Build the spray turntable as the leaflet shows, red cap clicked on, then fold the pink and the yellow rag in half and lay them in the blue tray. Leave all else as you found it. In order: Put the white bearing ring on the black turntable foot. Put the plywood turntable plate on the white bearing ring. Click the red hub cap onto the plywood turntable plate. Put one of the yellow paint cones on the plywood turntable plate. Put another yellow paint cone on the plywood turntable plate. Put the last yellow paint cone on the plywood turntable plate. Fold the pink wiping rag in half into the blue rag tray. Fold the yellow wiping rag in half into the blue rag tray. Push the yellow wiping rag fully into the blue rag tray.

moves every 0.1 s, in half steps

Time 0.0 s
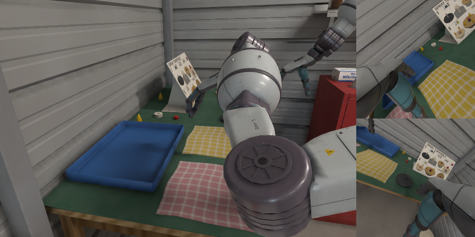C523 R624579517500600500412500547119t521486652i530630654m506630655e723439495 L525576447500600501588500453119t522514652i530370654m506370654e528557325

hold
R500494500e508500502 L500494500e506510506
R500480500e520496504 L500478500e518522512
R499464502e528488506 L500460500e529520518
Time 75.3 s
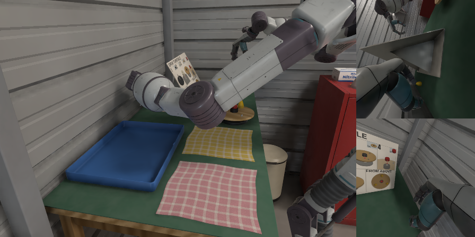C523 R590561626500600500456500590045t521526653i530591654m506591654e711547605 L460596569473568568422526443026t521474653i522410654m508446593e515561427

L500510541502502501500
L500506521
L502502505500500500500
hold
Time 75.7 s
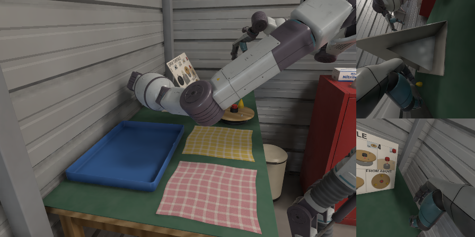C523 R590561626500600500456500590045t521526653i530591654m506591654e711547605 L460598575473567569421526444026t521474653i522410654m508446593e515562433

hold
L502502517t500499500i500501500
L506506535t501497500
L510510553t500493499i500504499m500500497
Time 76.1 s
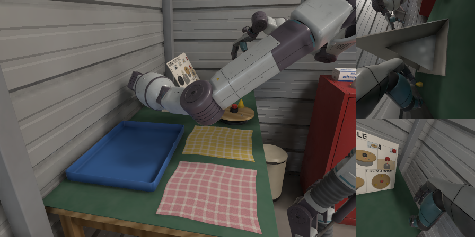C523 R590560625500600500456500590045t521526653i530591654m506591654e711547605 L461598578473567569421526444024t521473653i522410654m508446593e515562436

L511510563t500500501i500501500m500499500e502498556
L512510566t500498500i500502500m500499500e502496558
L510508565t500503500i500499501m500500501e506496560
L512512566e508498564
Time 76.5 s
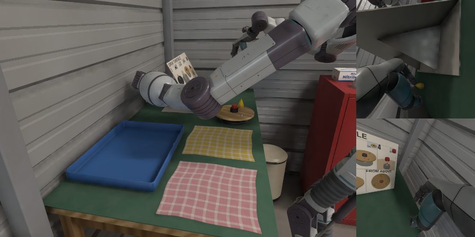C523 R590561625500600500456500590045t521526653i530591654m506591654e711547605 L463601592474567569421526444021t521470653i522412654m508445592e516562449

L510510565
L510510560
L510510556
L508506543
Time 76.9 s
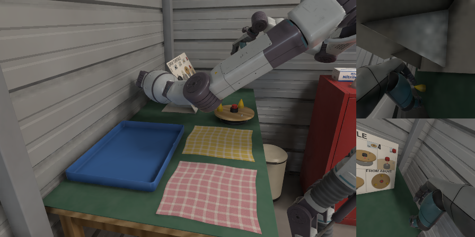C523 R590561625500600500456500590045t521526653i530591654m506591654e711547605 L466603603474567569421526444024t521473653i522411655m508446592e519561463

L505504528
L500500512
hold
hold
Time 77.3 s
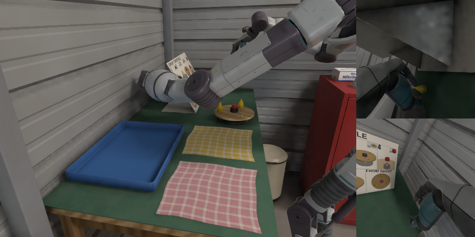C523 R590561625500600500456500590045t521526653i530591654m506591654e711547605 L466603609473567569421526444024t521473653i522411655m508446592e520560466

hold
hold
L500504504
L501506507
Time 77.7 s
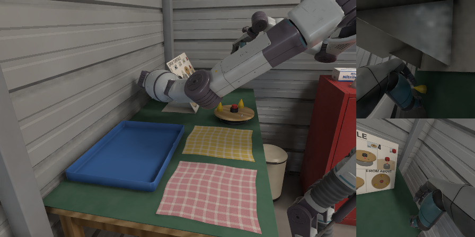C523 R590560625500600500456500590045t521526653i530591654m506591654e711547605 L466604609473567569421526444024t521473653i522411655m508446592e520560467

L501508510
L501506510
L502506508
L501506507
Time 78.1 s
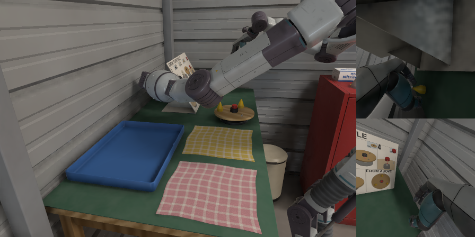C523 R590561625500600500456500590045t521526653i530591654m506591654e711547605 L467605611473567569421526444024t521473653i522411655m508446592e521560469

L501508510
L501506510
L501506510
L500506509
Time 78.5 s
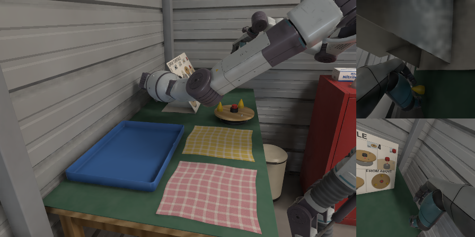C523 R590561625500600500456500590045t521526653i530591654m506591654e711547605 L467607613473567569421526444024t521473653i522411655m508446592e522560472

L501508510
L501508507
L502508508
L501506510
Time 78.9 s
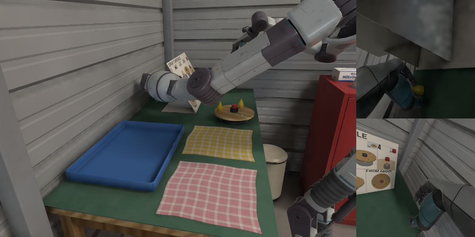C523 R590560625500600500456500590045t521526653i530591654m506591654e711547605 L468608615473567569421526444024t521473653i522411655m508446592e522560475

L502506508
hold
hold
hold
L498502499t500497500i500504500
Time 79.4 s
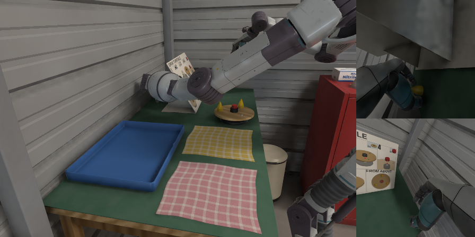C523 R590560625500600500456500590045t521526653i530591654m506591654e711547605 L468609616473567569421526444024t521473653i522411655m508446592e523559476

hold
Lt501494499i501507499m500500497
Lt501490499i501509498m500501496
Lt501491499i501508498m500500496
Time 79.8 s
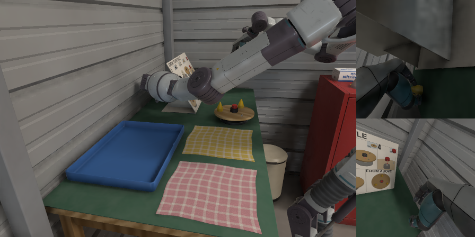C523 R590561625500600500456500590045t521526653i530591654m506591654e711547605 L468609616473567569421526444011t522464652i524420654m509446589e523559476

L500500500t500494499i500506499m500500496
Lt499504501i499497501m500499504
Lt500501500i500500501m500500504
Lt500496499i500504499m500500499
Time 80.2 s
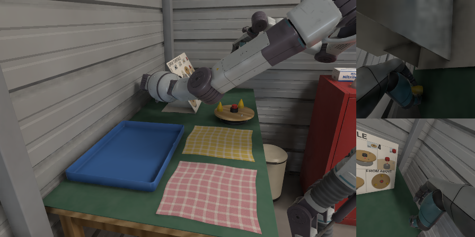C523 R590561625500600500456500590045t521526653i530591654m506591654e711547605 L468609616473567569421526444012t522465653i523420654m509446591e523559476

Lt500492498i501508498
Lt500494499i501506499m500500496
Lm500500496
Lm500500496
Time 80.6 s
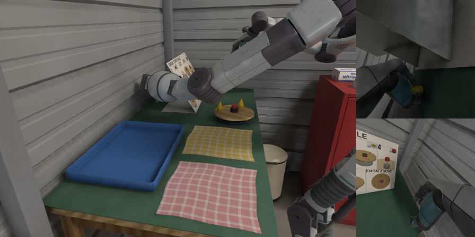C523 R590560625500600500456500590045t521526653i530591654m506591654e711547605 L468609616473567569421526444009t521463652i524422654m509446585e523559476

Lt501494499i501506499m500500496
L500500500t501493499m500500496
L499492493i501507498m500500496
L497480480502500501500t501492499i501508498m500499497
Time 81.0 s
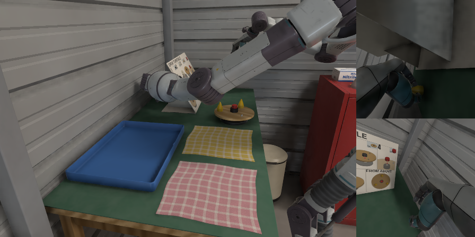C523 R590561626500600500456500590045t521526653i530591654m506591654e711547605 L468608615473567569421526444007t521462652i524422654m509446580e523560475

L494472453
L492470432500502500500m500499499e475508416
L486474417e475504409
L485482414t501492498i501508498e483506413
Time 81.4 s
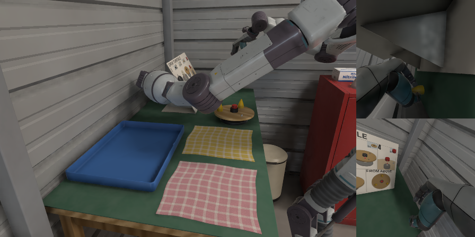C523 R590561625500600500456500590045t521526653i530591654m506591654e711547605 L465603602472567569421525444007t521461653i524423654m509444579e518561459

L483488413e489506416
L483490413e492504418
L483492413e494500419
L483490413
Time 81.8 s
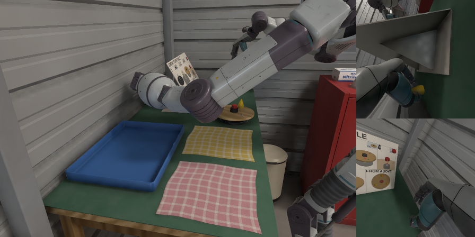C523 R590560626500600500456500590045t521526653i530591654m506591654e711547605 L462600583473567569421525444006t521461653i524423654m509444578e516562441

L486492413
L491492413
L501494414
L513494414e506492410
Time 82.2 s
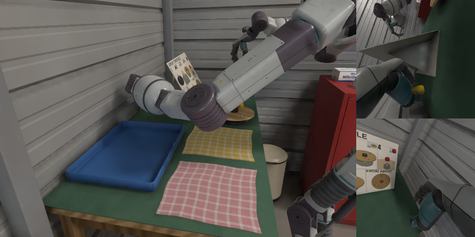C523 R590561625500600500456500590045t521526653i530591654m506591654e711547605 L460599562473567569421526444006t521461653i524423654m509444578e516562424

L527498417e511490406
L535498419e515490406
L542502423e520490409
L546502425e521486411
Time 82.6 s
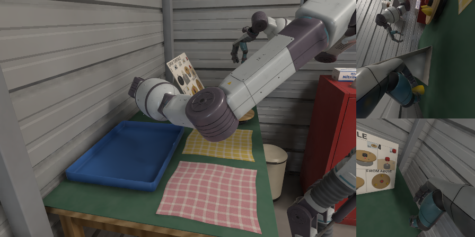C523 R590560625500600500456500590045t521526653i530591654m506591654e711547605 L468598545473567569421525444006t521461653i524423654m509444578e518559403

L547508427e524484415
L549518431e527488421
L547530444e530496437
L542538457e529504455
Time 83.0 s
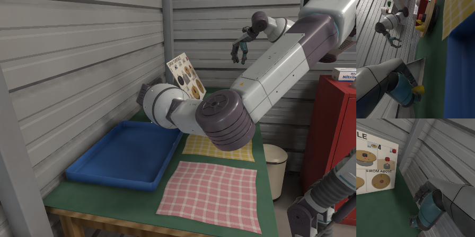C523 R590560625500600500456500590045t521526653i530591654m506591654e711547605 L478603531473567569421526444006t521461653i524423654m509444578e524556386

L528536474e522508473
L518528487e514508487
L506514497
hold
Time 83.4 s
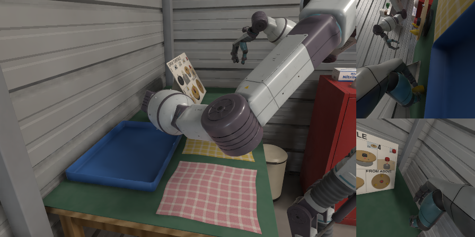C523 R590560626500600500456500590045t521526653i530591654m506591654e711547605 L481607528473567569421526444006t521461653i524423654m509444578e527558382

hold
Lt502492498
L502500501499500502500
L504500502492500507500
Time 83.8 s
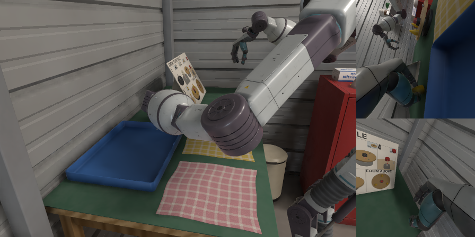C523 R590561625500600500456500590045t521526653i530591654m506591654e711547605 L482608528473567569421524444006t522461653i524423654m509444578e527558382

L504500505486500513500
L505500507482500515500
L507502508480500516500
L504500505483500514500
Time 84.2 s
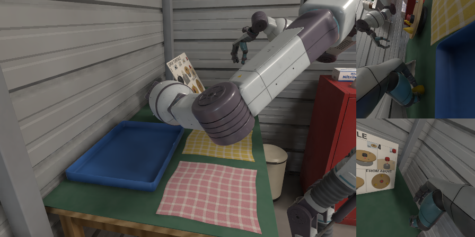C523 R590561625500600500456500590045t521526653i530591654m506591654e711547605 L482608529465572561419510442006t522461653i524423654m509444578e521551382

L504500502488500509500
L502500501493500505500
hold
hold
Lt501494499i501506499
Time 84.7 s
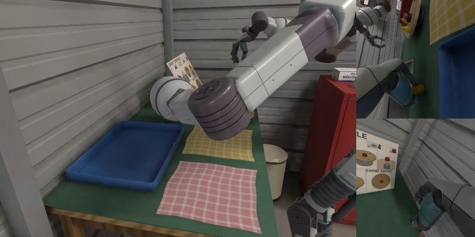C523 R590561625500600500456500590045t521526653i530591654m506591654e711547605 L482608530462573556419502442006t522461653i524423654m509444578e519548383

Lt500498500i500502500
Lt500501500i500500499
Li500500499
Lt500501500i500499500
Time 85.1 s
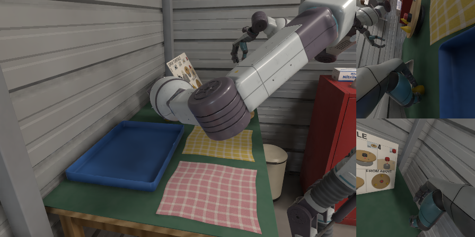C523 R590560625500600500456500590045t521526653i530591654m506591654e711547605 L482608530462573556419502442009t522462653i524422654m509444578e519548383

Li500499500
Lt500503500i499497500
Lt500507500i499493500m500501504
Lt500509500i499491501m500500507
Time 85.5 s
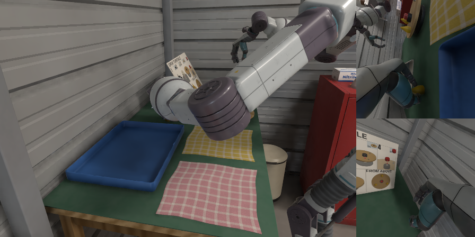C523 R590561625500600500456500590045t521526653i530591654m506591654e711547605 L482608530462573556419502442012t522464653i523420654m509444579e519548383

Lm500500507
Lm500500508
Lt500502500m500500503
Lm500500503
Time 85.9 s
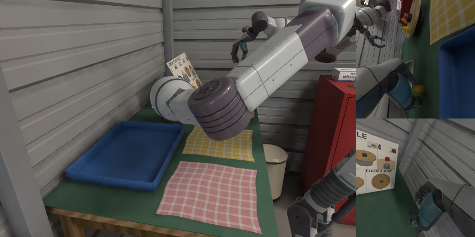C523 R590561625500600500456500590045t521526653i530591654m506591654e711547605 L482608530462573556419502442023t522472653i522412655m509445588e519548383

Lm500500504
hold
hold
L507480492t500502500i500497500e493476487
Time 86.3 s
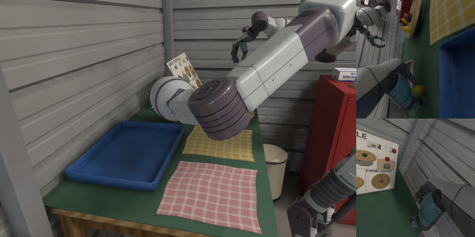C523 R590561625500600500456500590045t521526653i530591654m506591654e711547605 L482608530462573556419502442024t522473653i522412655m509445592e519548383

L513456484t500506500i499494499
L515432481501496498500t500507500i499493499
L518428480500492496500i499495500
L511446488499482490500
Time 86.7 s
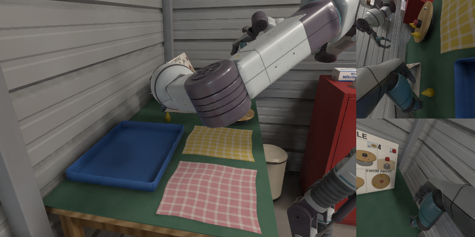C523 R590560625500600500456500590045t521526653i530591654m506591654e711547605 L486594525460574554422504438034t521479653i521404655m509445593e517537377

L505472498497472485500
L503488504499468481500
L501486503498468483500
L504488502498468483500
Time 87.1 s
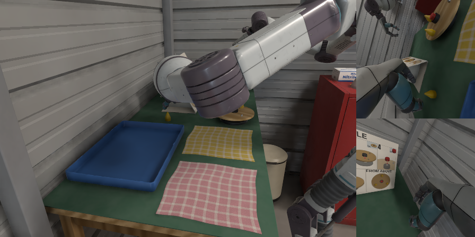C523 R590561626500600500456500590045t521526653i530591654m506591654e711547605 L486591525459580544437511423035t522480653i521404655m509445593e515531375

L502486501498468483500
L502486501498466483500
L501486503498466483500
L503486504498466483500
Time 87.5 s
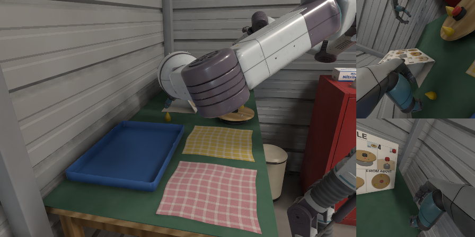C523 R590560625500600500456500590045t521526653i530591654m506591654e711547605 L487588525461587531463516409035t522480653i521404655m509445593e515530375

L501488503498466483500
L501486503498468483500
L501486503498468483500
L500486504498466483500
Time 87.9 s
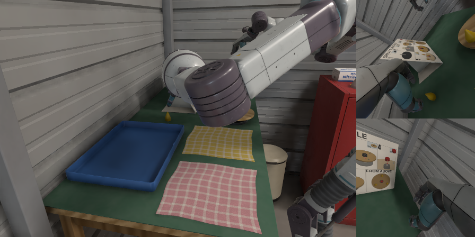C523 R590560625500600500456500590045t521526653i530591654m506591654e711547605 L487586525467592521488518402035t522480653i521404655m509445593e517536376

L501488503498466483500
L501486503498468483500
L499486502495468484500
L501488503495466484500
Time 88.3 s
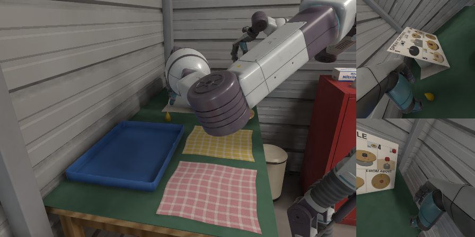C523 R590560625500600500456500590045t521526653i530591654m506591654e711547605 L487583525475596511515515402035t522480653i521404655m509445593e518543380

L500486504497466485500
L500488504498468483500
L499488502498468483500
L499486502495466484500
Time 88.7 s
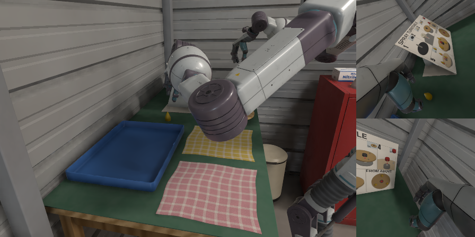C523 R590560625500600500456500590045t521526653i530591654m506591654e711547605 L488581525486599505540510409035t522480653i521404655m509445593e519550386

L499486502495468484500
L498488504497470485500
L499490502497472485500
L499492502497478489500
